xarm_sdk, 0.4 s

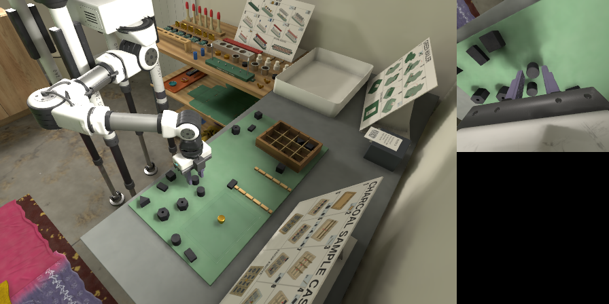R 611 -175 840, 0 0 -100, 25 97 0, 36. Base. Camera 995 -563 1526, -38 58 -72, 82 56 2
arm.set_servo_cartesian([610.7, -175.0, 840.4, -179.9, 0.3, 165.3])
arm.set_gripper_position(277)
base.move(0.0, 0.0, 0.0)

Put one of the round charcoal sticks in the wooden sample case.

arm.set_servo_cartesian([610.8, -175.1, 840.6, -179.8, 0.3, 165.4])
arm.set_gripper_position(176)
base.move(-0.2, 0.0, 0.0)
